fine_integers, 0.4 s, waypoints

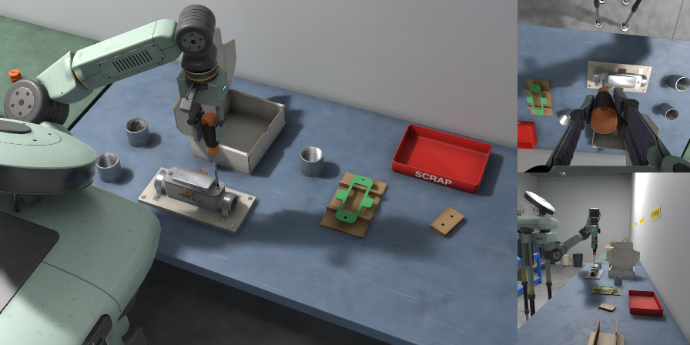R 579 -55 241, 0 -1 -100, -7 100 -1, 31. Base. Camera -346 -634 1249, 61 31 -72, 41 -91 -5
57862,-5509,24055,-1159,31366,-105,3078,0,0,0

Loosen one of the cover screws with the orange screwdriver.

57680,-5482,23760,-15476,27407,-12,0,-18,-21,-2
